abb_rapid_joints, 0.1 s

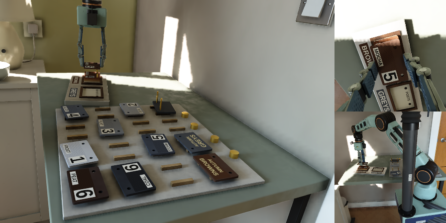R joints -51 41 -17 68 11 72 -39, 482 395 91, 1 0 -100, 96 -29 1, 55. Torso joints 261. Base. Camera 195 -588 319, 50 78 -37, 86 -50 11
MoveAbsJ [-50.7,40.5,-16.6,68.3,10.9,72.5,-38.7], vmax, fine, tool0;
g_MoveTo 54.8;
Set_torso [261.3];
Set_base [0.0,0.0,0.0];

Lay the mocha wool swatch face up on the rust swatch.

MoveAbsJ [-50.6,40.7,-16.4,68.5,11.1,71.9,-38.8], vmax, fine, tool0;
g_MoveTo 49.1;
